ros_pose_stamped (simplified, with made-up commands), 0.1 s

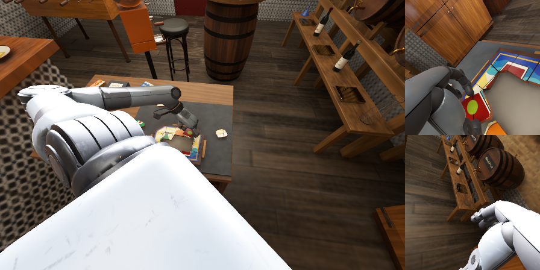R 560 -232 1346, 0 0 -100, 100 0 0, 96, tips 17 -13 122, 29 106 123, 6 107 125, -18 107 121. L 336 405 876, 2 -1 -100, -36 93 -2, 26, tips 17 -17 108, 27 -75 109, 6 -45 64, -14 -43 56. Base. Head 47 57. Camera 97 51 1512, 37 39 -84, 73 -68 0
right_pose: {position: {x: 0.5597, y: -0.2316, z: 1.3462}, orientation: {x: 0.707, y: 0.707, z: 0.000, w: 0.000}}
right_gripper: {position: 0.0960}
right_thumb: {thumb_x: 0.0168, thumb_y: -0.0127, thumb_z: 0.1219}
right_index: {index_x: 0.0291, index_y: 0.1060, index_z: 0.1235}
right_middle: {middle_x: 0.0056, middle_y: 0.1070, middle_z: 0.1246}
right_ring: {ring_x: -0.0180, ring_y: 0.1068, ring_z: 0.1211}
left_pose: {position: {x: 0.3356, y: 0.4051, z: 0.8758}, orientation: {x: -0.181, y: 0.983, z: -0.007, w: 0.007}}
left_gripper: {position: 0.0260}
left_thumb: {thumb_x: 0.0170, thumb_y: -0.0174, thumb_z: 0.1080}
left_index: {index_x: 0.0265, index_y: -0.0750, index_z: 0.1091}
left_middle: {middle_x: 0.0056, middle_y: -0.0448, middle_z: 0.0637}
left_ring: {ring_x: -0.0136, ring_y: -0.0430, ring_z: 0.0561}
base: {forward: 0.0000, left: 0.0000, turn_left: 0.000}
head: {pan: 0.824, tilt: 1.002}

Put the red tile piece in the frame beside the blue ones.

right_pose: {position: {x: 0.5602, y: -0.2319, z: 1.3458}, orientation: {x: 0.707, y: 0.707, z: 0.000, w: 0.000}}
left_pose: {position: {x: 0.3225, y: 0.3940, z: 0.8756}, orientation: {x: -0.042, y: 0.999, z: -0.007, w: 0.000}}
left_gripper: {position: 0.0107}
left_thumb: {thumb_x: 0.0180, thumb_y: -0.0243, thumb_z: 0.1066}
left_index: {index_x: 0.0266, index_y: -0.0683, index_z: 0.1071}
left_ring: {ring_x: -0.0134, ring_y: -0.0431, ring_z: 0.0561}
head: {pan: 0.823, tilt: 1.002}
